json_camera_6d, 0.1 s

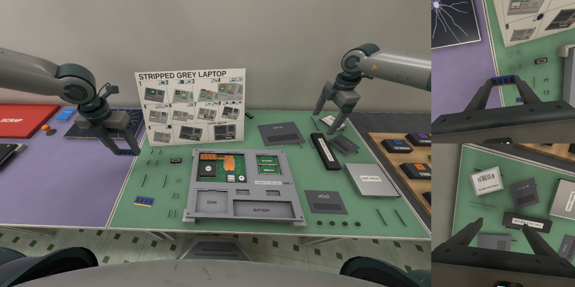R 464 -93 675, 9 65 76, 4 76 -65, 114. L -317 26 558, 0 63 78, 100 3 -3, 66. Base. Camera 558, 0 -62 -78
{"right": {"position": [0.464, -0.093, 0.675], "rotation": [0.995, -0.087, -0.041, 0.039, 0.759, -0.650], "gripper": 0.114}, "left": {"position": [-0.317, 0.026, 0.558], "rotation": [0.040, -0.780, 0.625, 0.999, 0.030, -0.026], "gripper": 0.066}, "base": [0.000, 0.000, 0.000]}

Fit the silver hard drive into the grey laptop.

{"right": {"position": [0.498, -0.111, 0.688], "rotation": [0.986, -0.164, 0.042, 0.153, 0.750, -0.643], "gripper": 0.114}, "left": {"position": [-0.317, 0.026, 0.558], "rotation": [0.040, -0.779, 0.625, 0.999, 0.031, -0.026], "gripper": 0.055}, "base": [0.000, 0.000, 0.000]}
